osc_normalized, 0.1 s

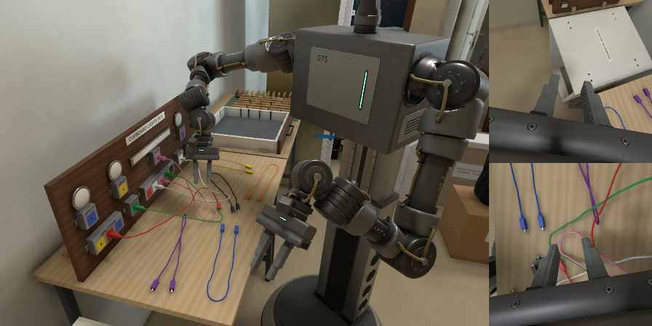R 394 -317 972, 28 32 -91, 76 -65 0, 32. L 542 180 1068, 66 9 -75, 13 -99 0, 32. Base. Camera 858 527 1572, -53 -69 -49, -79 61 0

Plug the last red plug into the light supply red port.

[-0.105, -0.040, -0.070, 0.005, 0.011, 0.093, 0.48, 0.000, 0.000, 0.000, 0.000, 0.000, 0.000, 0.42, 0.000, 0.000, 0.000]
